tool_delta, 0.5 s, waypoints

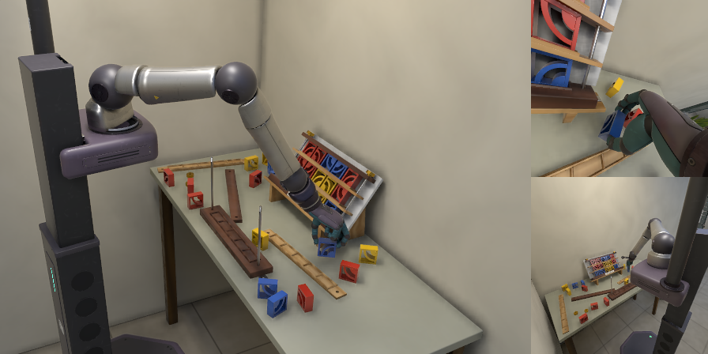R 216 881 1331, 0 100 0, 100 0 -10, 49, tips 15 14 125, 24 78 126, 6 78 125, -10 40 58, -22 41 53. Base. Camera 960, 2 45 89, 100 -4 0

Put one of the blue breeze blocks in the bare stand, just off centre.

R500450455500500455485t500512499i499495499m500494499r500502499l500501500
